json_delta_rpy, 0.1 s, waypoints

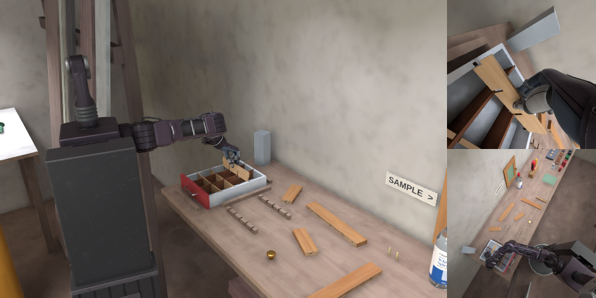R 402 -584 949, -34 -6 -94, 24 -97 -3, 0, tips 13 35 105, 21 47 105, 7 47 106, -8 32 50, -18 34 44. Base. Camera -1212 -49 1796, 87 -27 -41, -31 -95 -5

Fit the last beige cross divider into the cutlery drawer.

{"arm": {"position": {"x": -0.8, "y": -1.0, "z": -5.8}, "rotation": {"roll": 0.3, "pitch": -0.4, "yaw": 0.0}, "grip": 0.01, "thumb": {"thumb_x": 4.3, "thumb_y": 32.4, "thumb_z": -18.6}, "index": {"index_x": -3.9, "index_y": -13.4, "index_z": -6.2}, "middle": {"middle_x": -3.8, "middle_y": -15.3, "middle_z": -8.4}, "ring": {"ring_x": -0.1, "ring_y": -0.1, "ring_z": 0.0}, "little": {"little_x": 0.2, "little_y": 0.1, "little_z": -0.1}}, "base": {"forward": 0.1, "left": 0.2, "turn_left": 0.0}}
